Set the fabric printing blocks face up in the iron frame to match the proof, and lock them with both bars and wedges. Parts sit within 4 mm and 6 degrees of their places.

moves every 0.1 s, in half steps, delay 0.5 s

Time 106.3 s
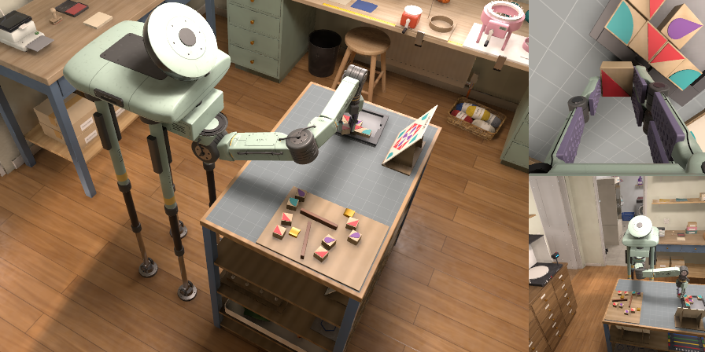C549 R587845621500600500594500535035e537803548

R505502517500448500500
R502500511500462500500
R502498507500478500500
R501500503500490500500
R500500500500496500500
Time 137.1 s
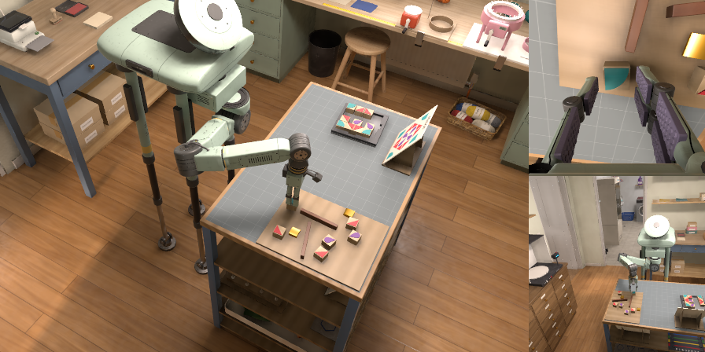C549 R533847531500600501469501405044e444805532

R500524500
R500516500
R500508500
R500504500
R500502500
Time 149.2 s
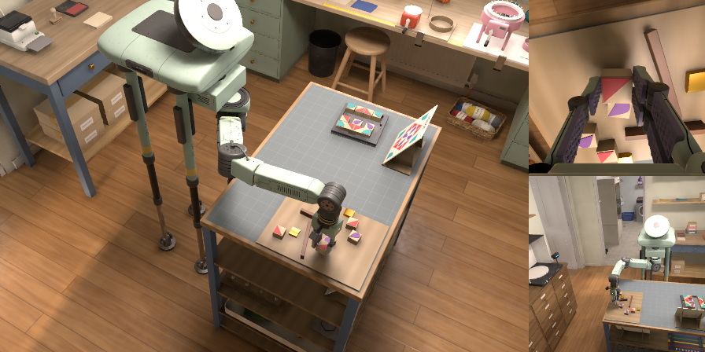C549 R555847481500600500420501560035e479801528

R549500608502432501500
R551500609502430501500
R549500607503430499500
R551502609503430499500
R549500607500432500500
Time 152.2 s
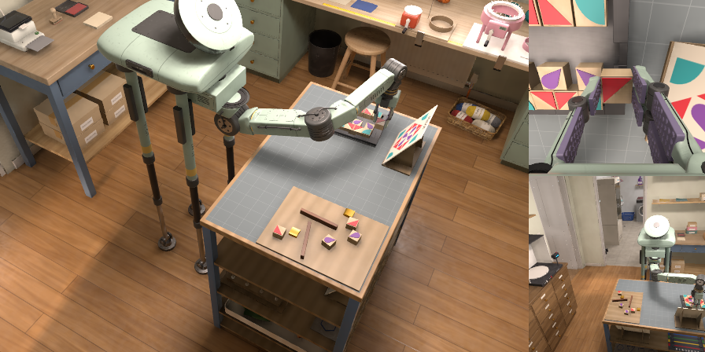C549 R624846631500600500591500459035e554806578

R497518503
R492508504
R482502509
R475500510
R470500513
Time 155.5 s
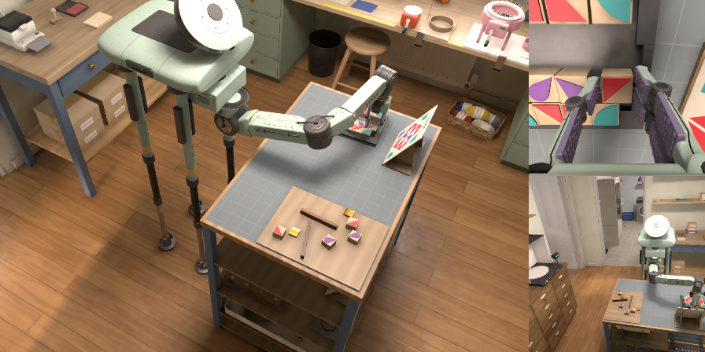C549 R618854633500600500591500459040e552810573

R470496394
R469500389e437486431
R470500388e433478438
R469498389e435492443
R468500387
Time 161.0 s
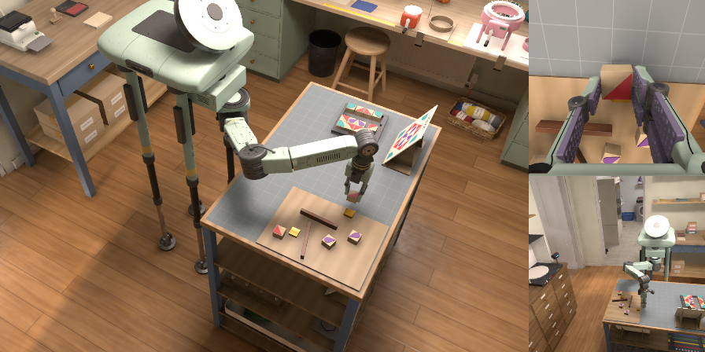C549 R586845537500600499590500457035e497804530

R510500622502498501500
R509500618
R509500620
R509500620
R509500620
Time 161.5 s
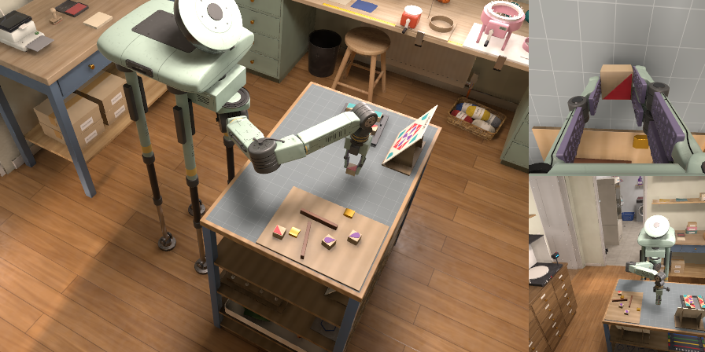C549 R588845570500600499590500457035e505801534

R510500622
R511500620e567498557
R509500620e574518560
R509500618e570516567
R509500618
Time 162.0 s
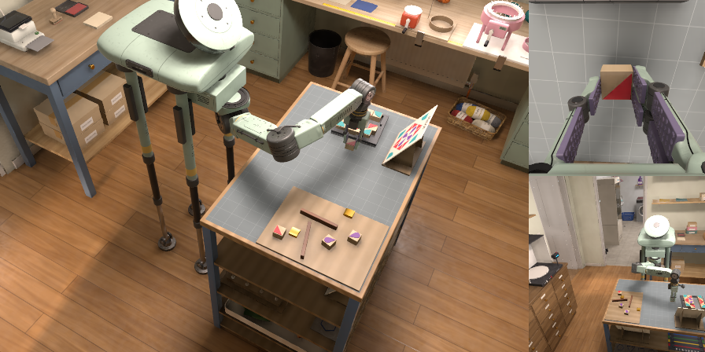C549 R591846606499600500591500458035e524796547

R508500605
R506500591501498498500
R505500565
R502500541
R500498517
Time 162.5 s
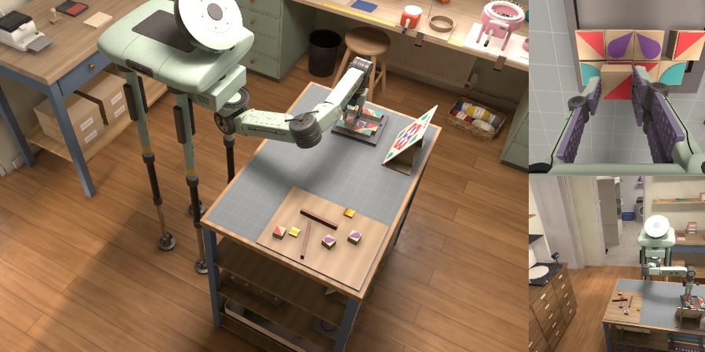C549 R593846635499600500591501458035e540797561

hold
hold
hold
R501510498
R501520498
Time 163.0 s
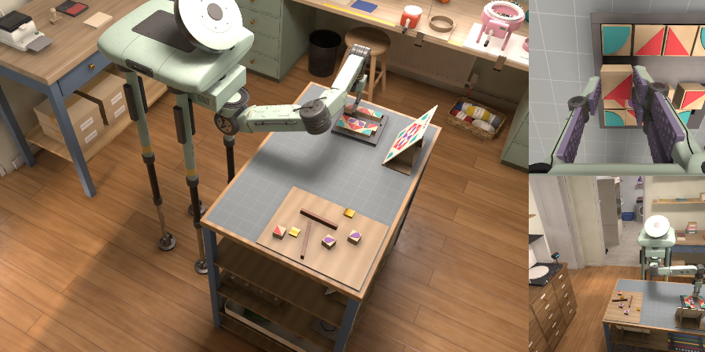C549 R594846654500600500591500459035e549796577

R501528498
R501530498
R500530500
R500524500
R500516500
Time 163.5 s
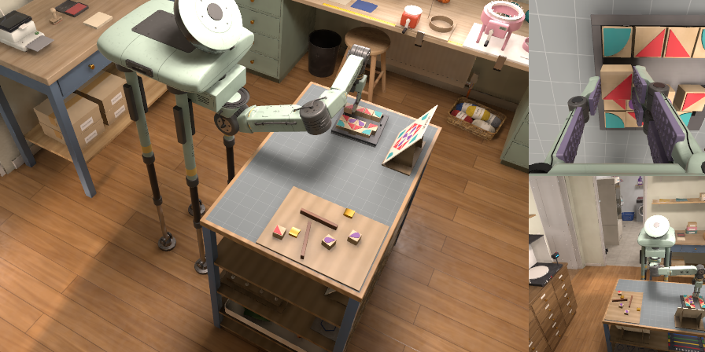C549 R595848654500600500591500459035e549797576

R500512500500500500510
R500506500500500500504
R500502500
hold
hold
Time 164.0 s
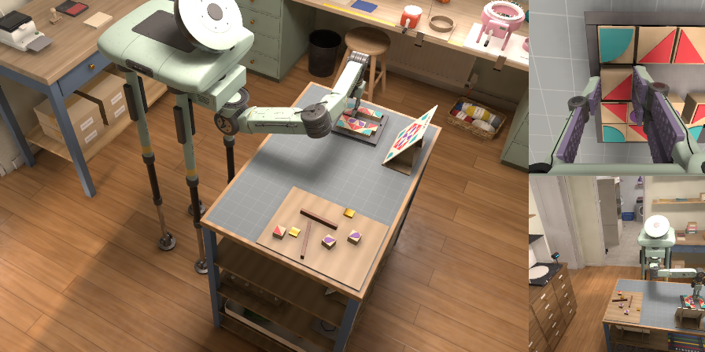C549 R595854654500600500591500459035e550800575

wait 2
R500494500
R500484500
R500468500
R501460498500502500500
R498466487500504500500
R497478471500508500504
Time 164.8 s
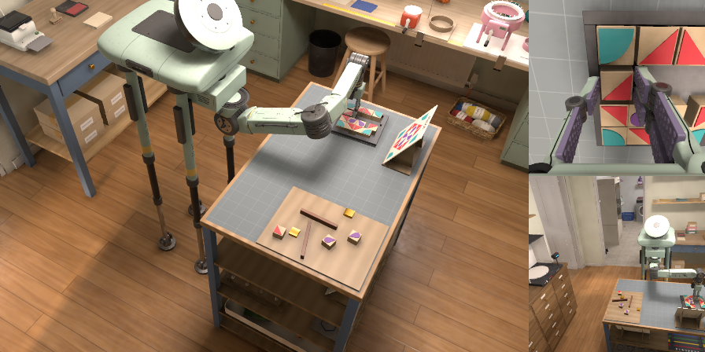C549 R595855654500600500591500459040e550800575

R497490444500518500500
R494496420500526500500
R494500398500532500500
R494500385500536500500
R492500378499538502500
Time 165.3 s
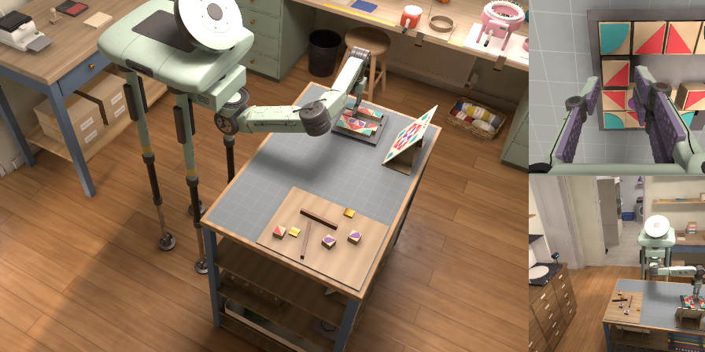C549 R594847651500600500590500456040e548796574

R492500378499538502500
R492500378500538500500
R491500380500538500500
R493500381499538502500
R494500379497538501500
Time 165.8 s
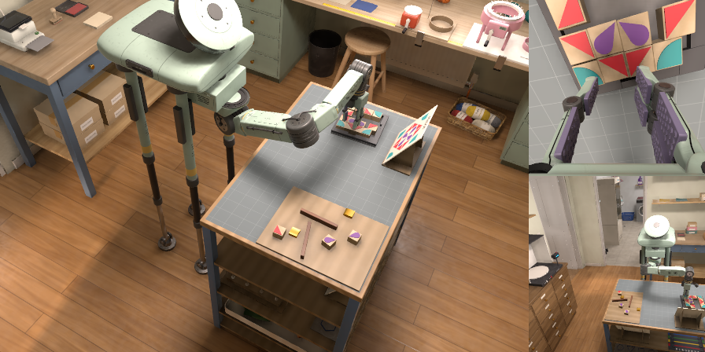C549 R593846623500600500572500431044e533795555

R492502378497538501500
R492500378500538500500
R491500380500538500500
R493500377498540499500
R491500380497538501500
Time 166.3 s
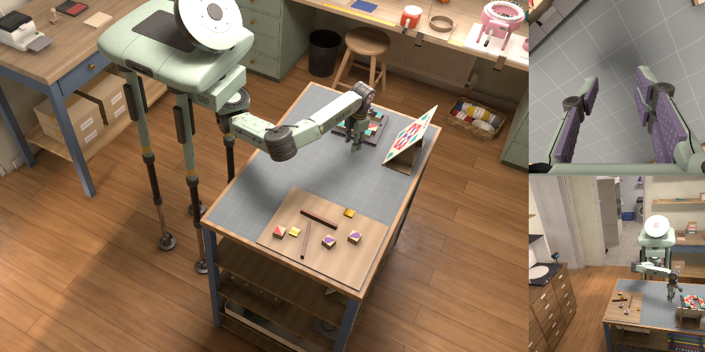C549 R590846590500600500543500410044e515796541

R492500378499538502500
R493500381500538500500
R493500377498538499500
R493500381498536499500
R493500383498538499500
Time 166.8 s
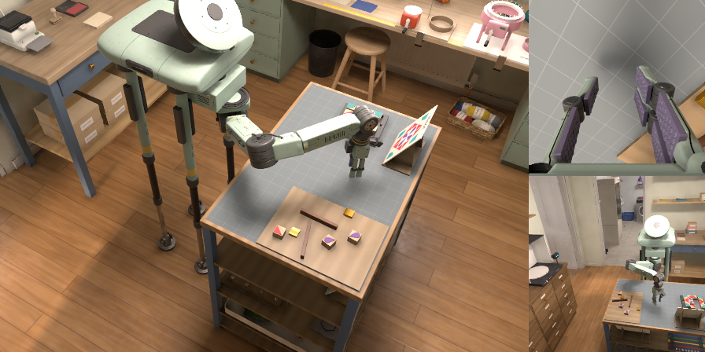C549 R588846560500600500512500401044e503797535

R491502380498538499500
R491500380498538499500
R494500390498534499500
R496500409497530501500
R499504436497520501500
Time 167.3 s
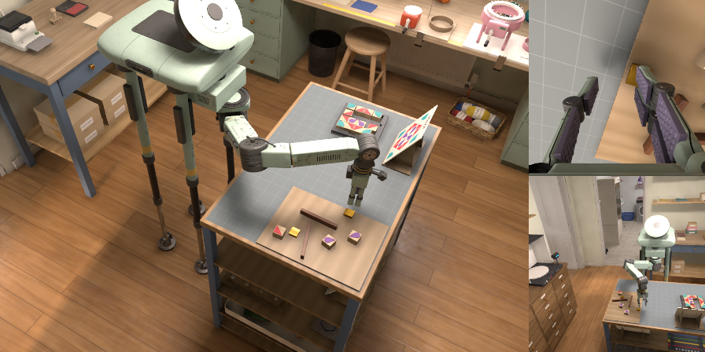C549 R586846528500600501476501403044e497798532

R499508461498512499500
R502506484
hold
hold
hold
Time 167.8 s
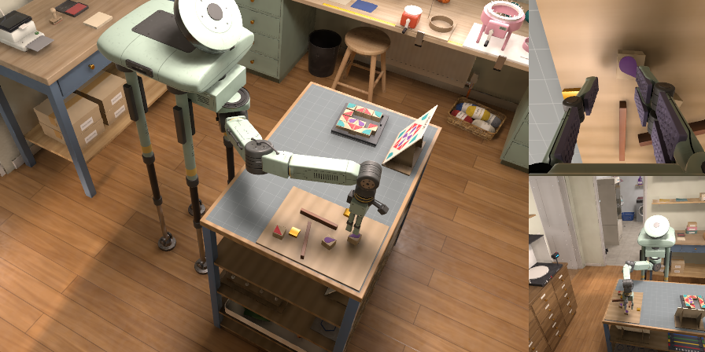C549 R584847498500600501446500416044e502802533

R500510500
R501520503
R502528501
R502528501500502500500
R500524500
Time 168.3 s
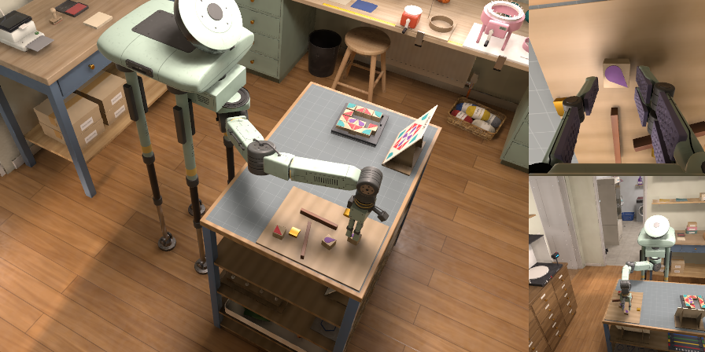C549 R584847496500600500444500417044e503802533

R500516500
R500508500
hold
R500502500
R500500500500500500487
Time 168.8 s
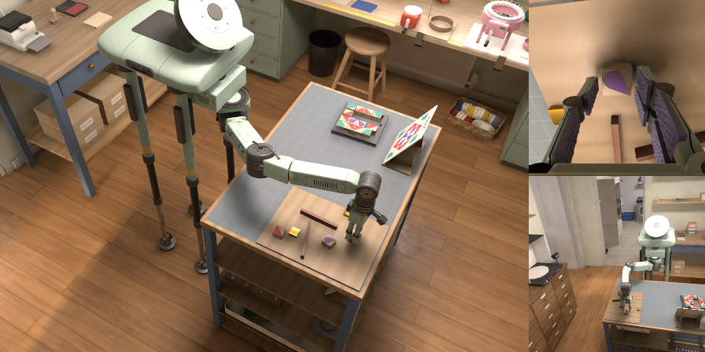C549 R584854496500600500444500417044e502805532

hold
hold
hold
hold
hold
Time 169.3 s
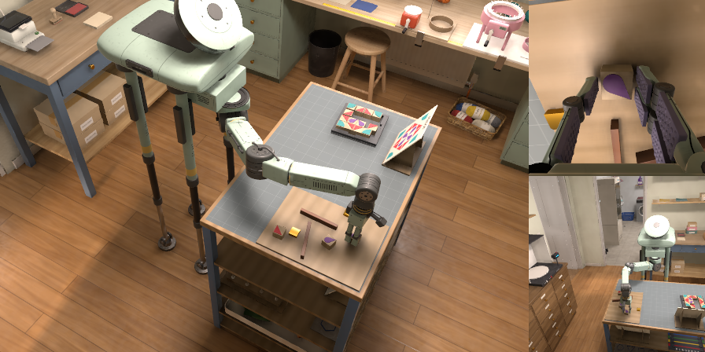C549 R584855496500600500444500417044e502805531

R502492513500496500500
R505482529500490500500
R509466554500482500500
R511456578500474500500
R514462598500468500500
R516476612502464501500
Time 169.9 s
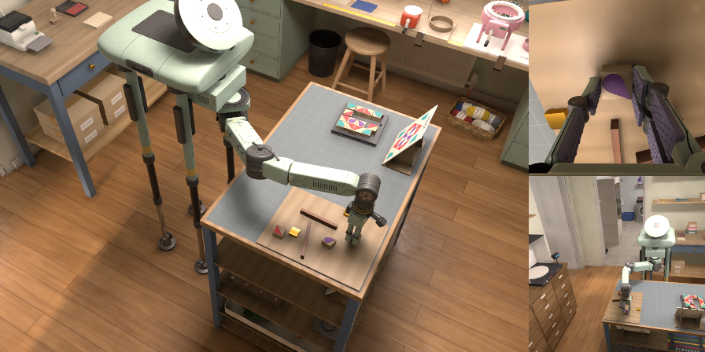C549 R584855496500600500444500417035e502805531

R518490617502462501500
R518498619502462501500
R518500619502462501500
R519500615502462501500
R519500619502460501500
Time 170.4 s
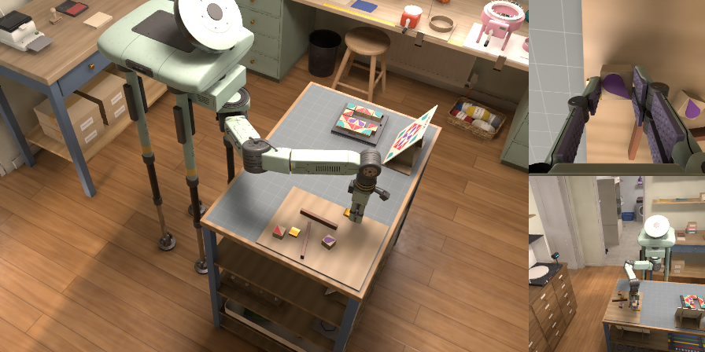C549 R587846519500600499467499406035e499799533

R518502619502462501500
R517500614502462501500
R518500617500462500500
R518500619500462500500
R518500619502462501500
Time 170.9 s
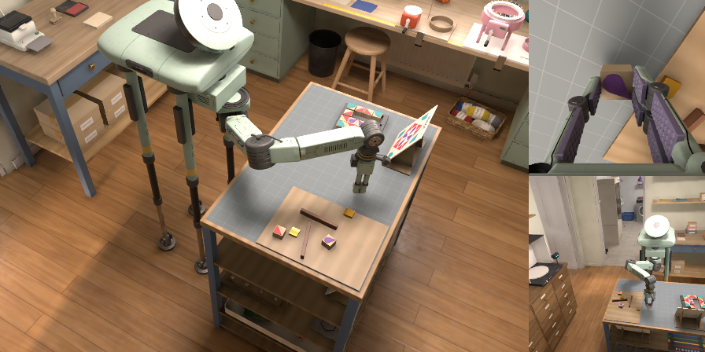C549 R592845548500600500499500400035e502797535

R518500617502462501500
R518500617501462498500
R516500616501462498500
R517498614500462500500
R518500617502462501500
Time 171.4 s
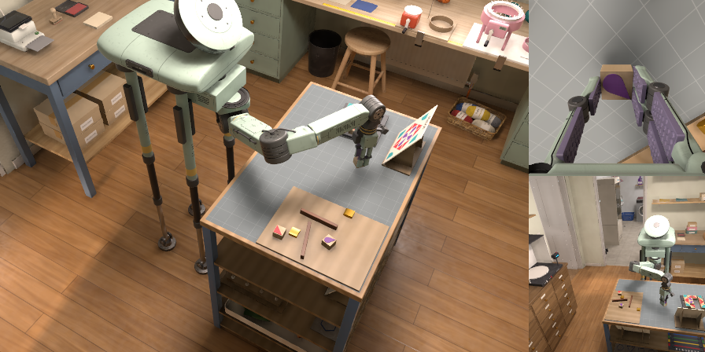C549 R597845583499600500538500408035e517796542

R518500617502462501500
R516500616501462498500
R518500612501464498500
R516500605501466498500
R513500589500470500500
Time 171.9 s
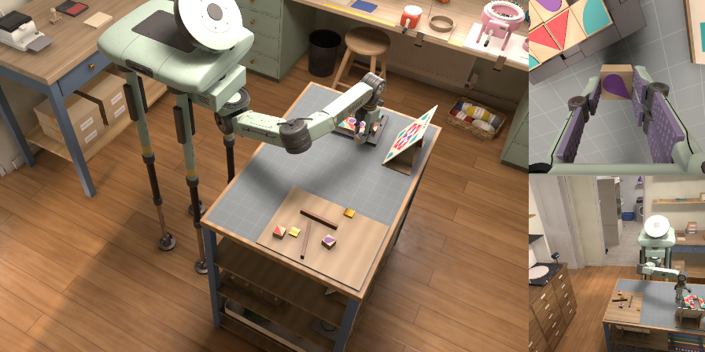C549 R601845611500600499566500425035e531796552

R509500565502478501500
R504500536503488499500
R502500513
R501500504
hold
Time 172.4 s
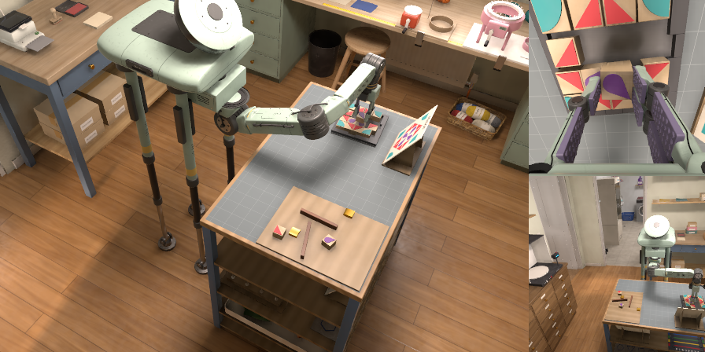C549 R606845644500600499589500454035e549798575

hold
R499510497
R499520497
R501528498
R501530498
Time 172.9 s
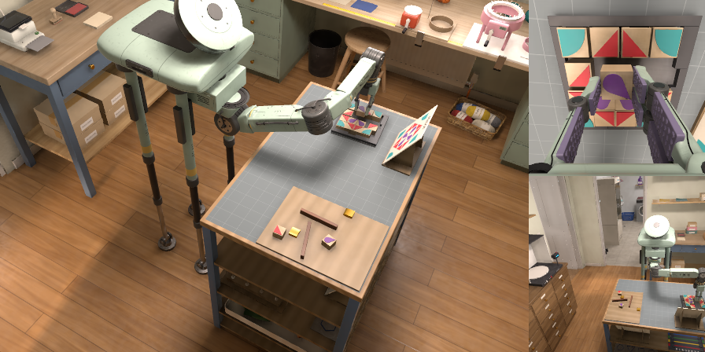C549 R607845648500600500591500458035e551798578

R500530500
R500524500
R500516500
R500510500500500500510
R500506500500500500504
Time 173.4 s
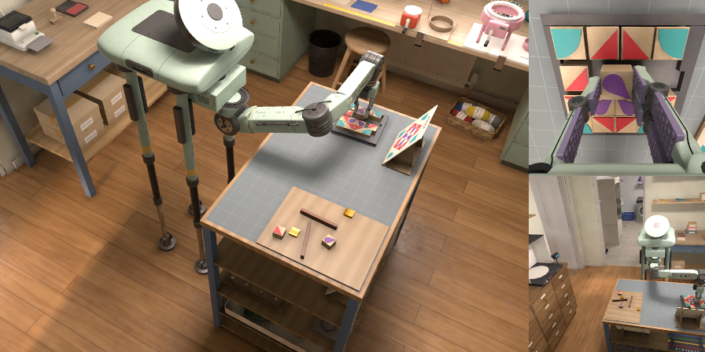C549 R607851648500600500591500458035e551801577

hold
hold
hold
hold
hold
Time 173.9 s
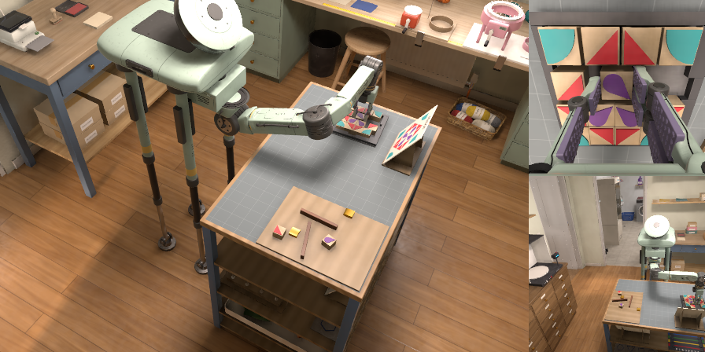C549 R607855648500600500591500458037e552802577

R500492500
R499484497
R496468488500506500500
R492458474500516500500
R486464449500532500500
R480480425499548502504
R474492406499560502500
R471496396500566500500
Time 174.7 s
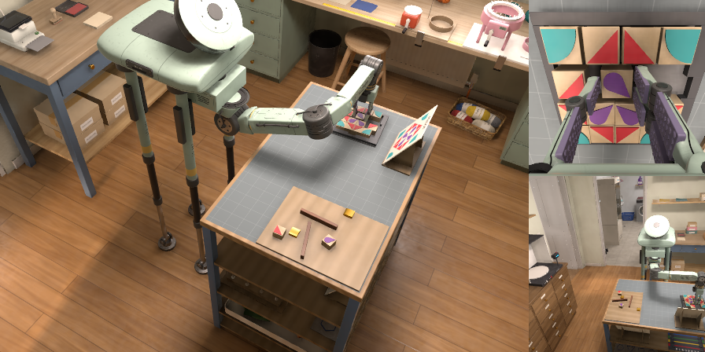C549 R607853648500600500591500458040e551801576

R469498389500570500500e441510422
R468500387499570502500e440522424
R468502391499568502500e434508434
R468500387499572502500
R467500389499570502500
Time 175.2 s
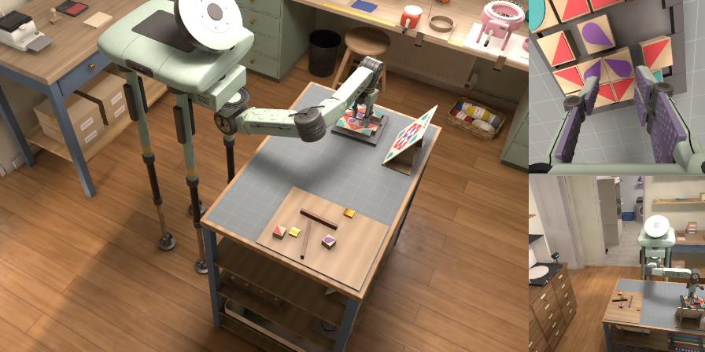C549 R602846629500600500566500425044e538795561

R468502387499570502500
R470500392500570500500e427500459
R470498388498572499500e434518460
R469500389499568502500e437516467
R467502389499570502500e434502477
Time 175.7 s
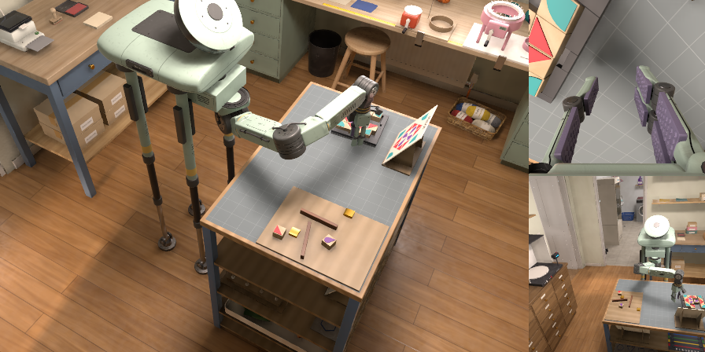C549 R594846602500600500513500401044e523797546

R468500391497570501500
R469498389498570499500
R469500389500570500500
R469500389500570500500
R468500387499570502500
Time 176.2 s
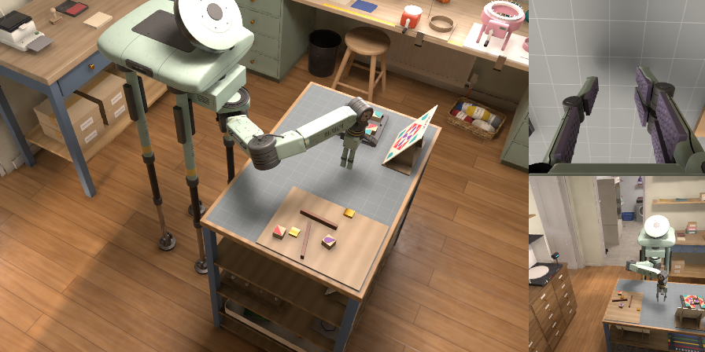C549 R584846568500600501443501418044e499798533

R469500389499568502500
R468500391498570499500
R469500389498570499500
R467500389497570501500
R470500392497568501500
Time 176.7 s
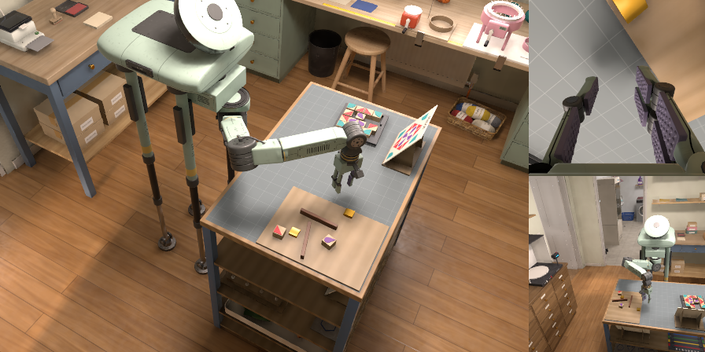C549 R575846538500600501404500472044e485796531

R473500401498562499500
R476500417498552499500
R483504439500538500500
R491508465500522500500
R497506484498510499500
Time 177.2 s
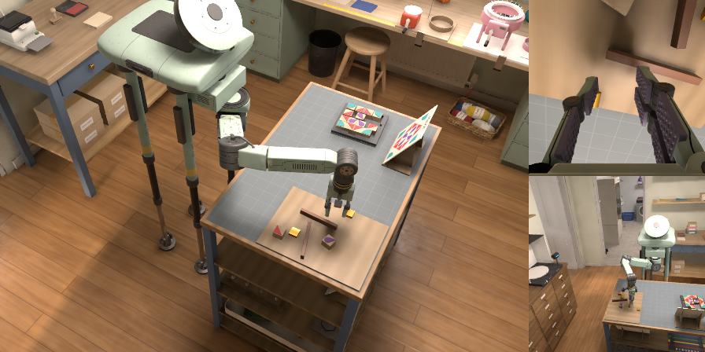C549 R566846508500600500407500537044e480795531

hold
hold
hold
hold
R501510503
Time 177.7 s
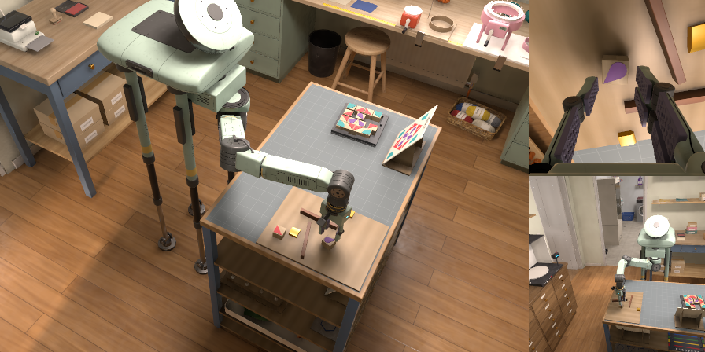C549 R562847491500600501427500568044e481797530

R501522503
R500530500
R500528500
R500522500
R500514500
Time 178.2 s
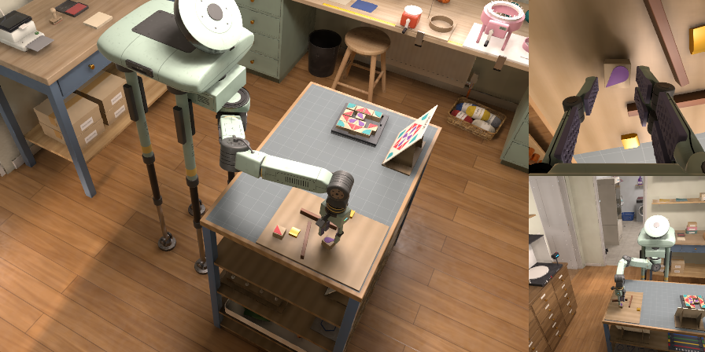C549 R562847490500600500427500568044e481796530

R500510500
hold
hold
R500500500499500502487
hold
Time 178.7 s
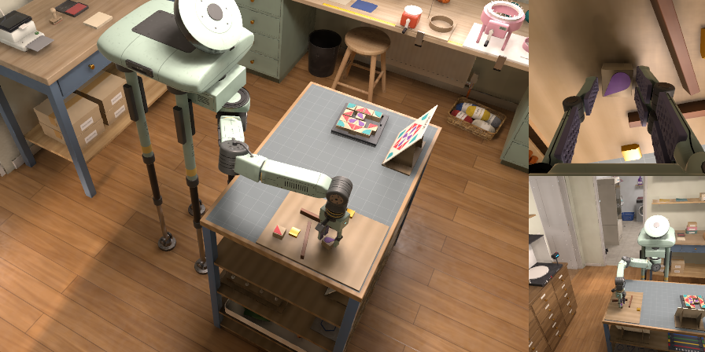C549 R562854491500600500427500568044e480799529

hold
hold
hold
hold
hold
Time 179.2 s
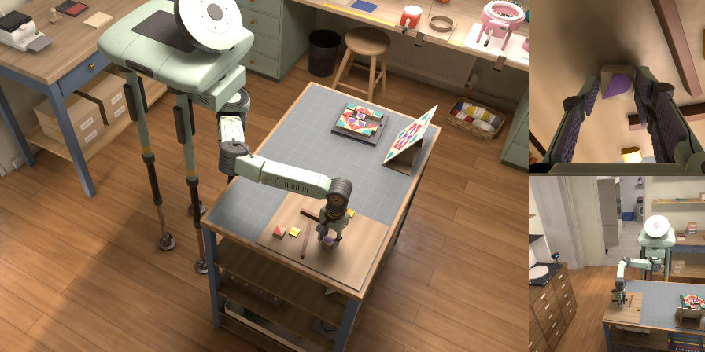C549 R562855491500600500427500568041e480799529

hold
R500492500
R501482503
R504466512500494500500
R510456525500484500500
R519462549500468500500
R527476573500452500500e501494503
R535490593502440501500
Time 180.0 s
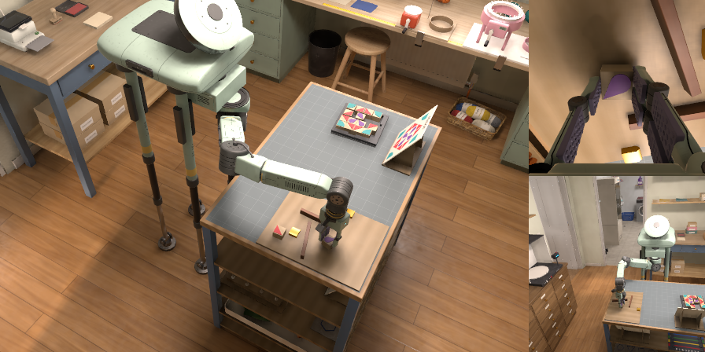C549 R562854491499600500427500568035e480799529

R537498600502434501500
R540500608502428501500
R540500608502428501500
R542500610502428501500
R540500610503430499500
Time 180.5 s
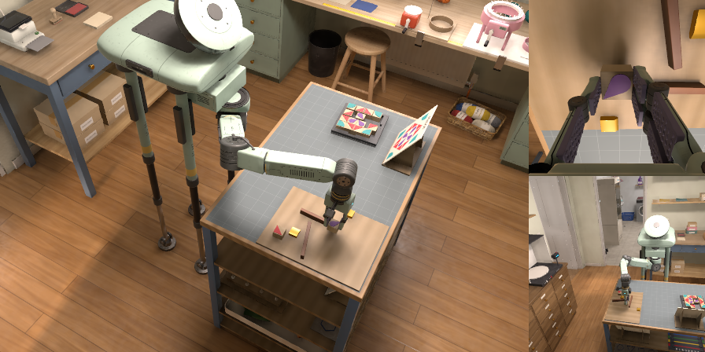C549 R568845506500600499408500540035e481795531

R540500608501430498500
R540500608500430500500
R540500608502430501500
R539500605502432501500
R542500608502430501500
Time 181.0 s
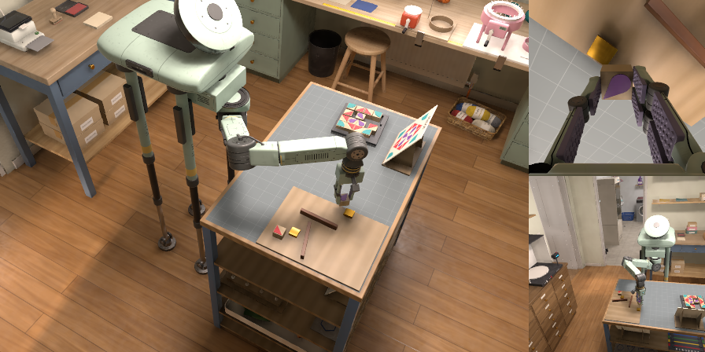C549 R578845535499600500403499474035e489796532

R542502608500430500500
R540502608501430498500
R539500607503430499500
R539498607502430501500
R540500608500428500500
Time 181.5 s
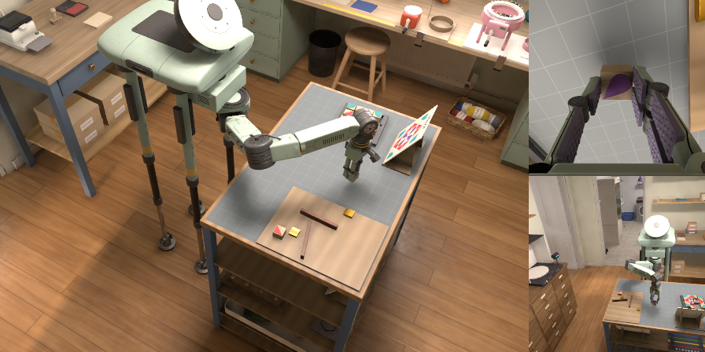C549 R590845565499600500440499420035e506797536

R540502608501430498500
R540500608501430498500
R539500607501430498500
R539500605503430499500
R541500606502430501500
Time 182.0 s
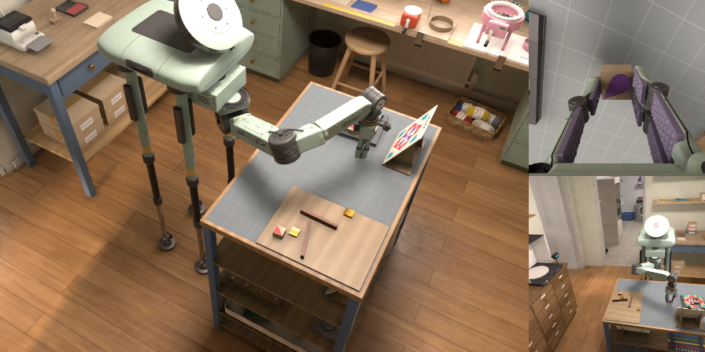C549 R601845594499600499503499400035e526800546

R540500608500430500500
R536502597501438498500
R530500583501446498500
R522500557501462498500
R515500535501476498500
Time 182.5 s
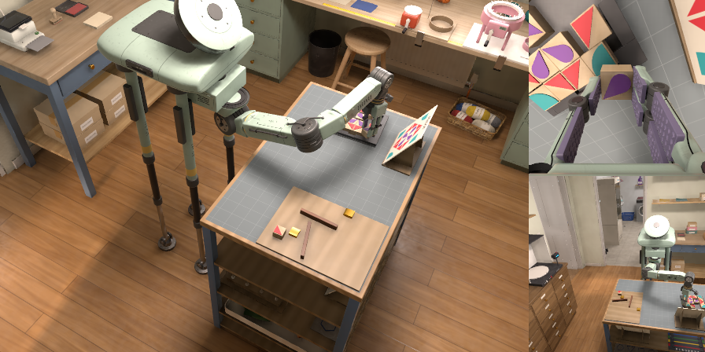C549 R612845623499600500564501423035e545803565

R505500515501488498500
hold
hold
hold
R501508498
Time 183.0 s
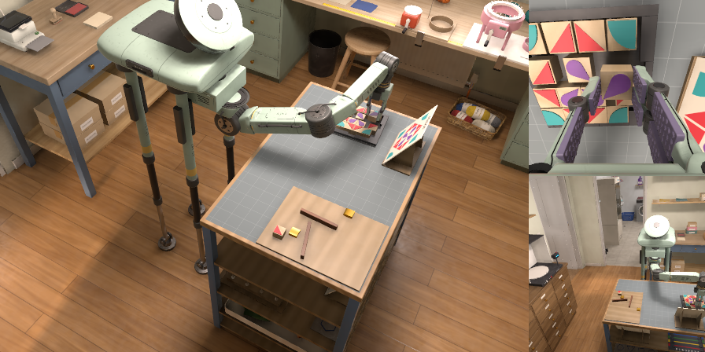C549 R619846642499600500590500457035e555804582

R501518498
R501528498
R500532500
R500528500
R501524498
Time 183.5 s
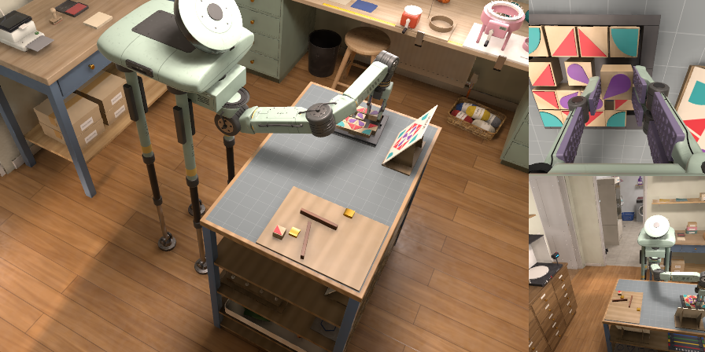C549 R619846643500600500591500459035e555804582

R500518500
R500512500502500501510
R500504500500500500504
hold
hold
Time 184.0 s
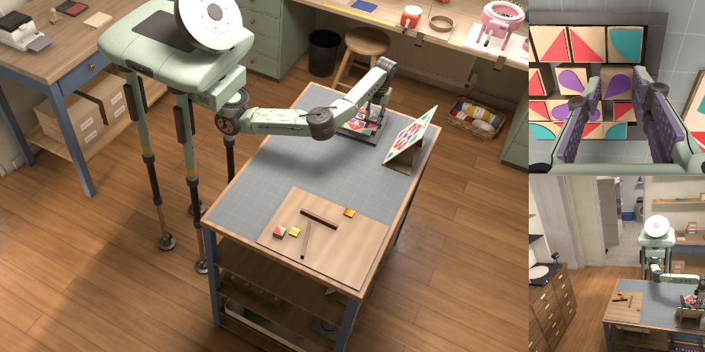C549 R619854643500600500591500459035e555808581

hold
hold
hold
R500494500
R499484497
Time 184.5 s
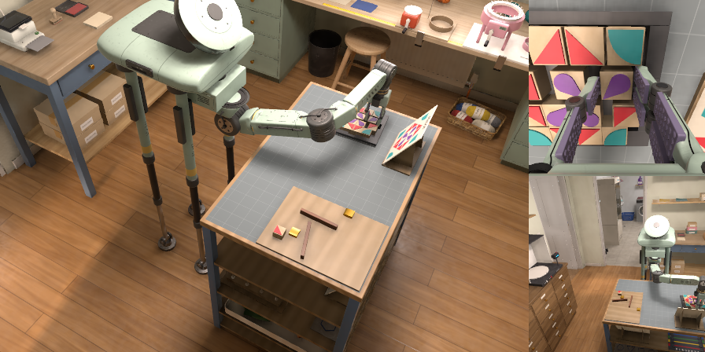C549 R619855643500600500591500459040e555809580

R491470488
R483460477
R467464455
R454478431500502500504e462498427
R440490411e449504410
R433498402
R429500401
R430500399
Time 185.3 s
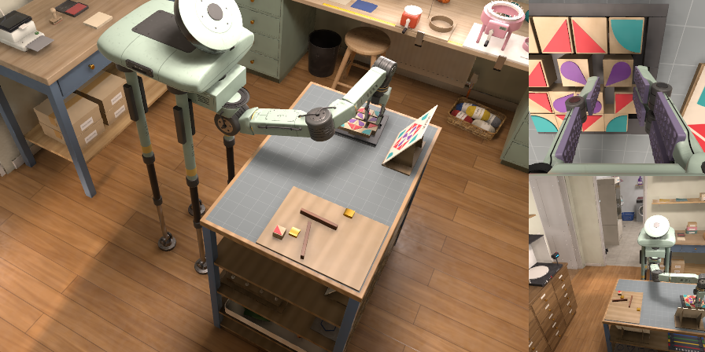C549 R616848639500600500591500459040e552805575

R430500399e409486421
R428500396e398478428
R430500399
R428502396
R428502396
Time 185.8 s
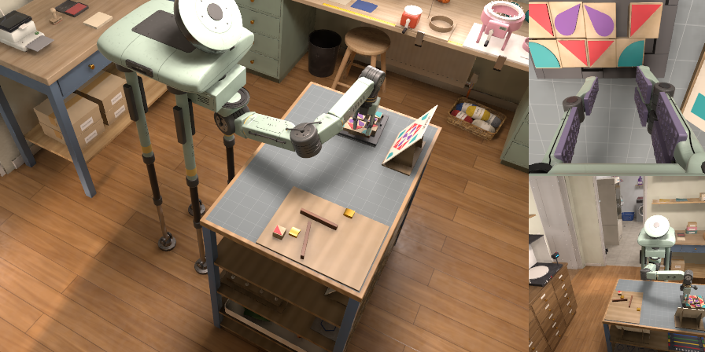C549 R601846617501600500591499458044e539806555

R430500399e389490461
R431500401499502502500e387484471
R430498399
R430500397e394508482
R428500396e389490495
